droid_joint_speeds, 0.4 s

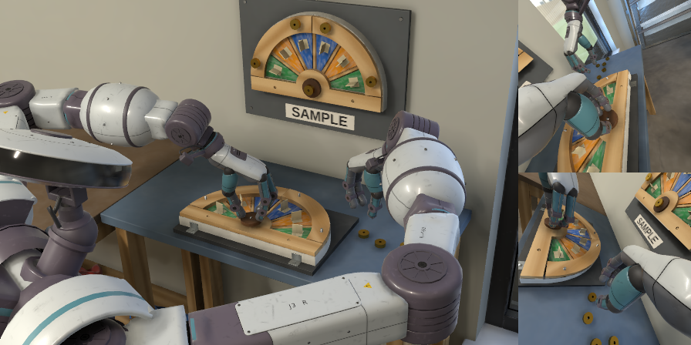R joints 130 28 -85 76 113 -65 -37, 856 25 930, 0 2 -100, 15 99 2, 32, tips 22 32 154, 33 84 155, 9 84 154. L joints 145 68 -102 127 83 -53 26, 651 189 922, 3 -3 -100, -79 62 -4, 21, tips 19 -37 153, 35 -79 156, 9 -78 152. Torso joints 267. Camera -110 -924 1755, 51 72 -48, 80 -60 -5

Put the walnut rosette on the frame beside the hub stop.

[0.00, 0.00, 0.00, 0.00, 0.00, 0.00, 0.00, 0.73, 0.000, 0.000, 0.000, 0.000, 0.000, 0.000, 0.000, 0.000, 0.000, -0.03, 0.00, -0.01, 0.00, -0.03, 0.02, 0.00, 0.95, 0.000, 0.000, 0.000, 0.000, 0.000, 0.000, 0.000, 0.000, 0.000, 0.000]
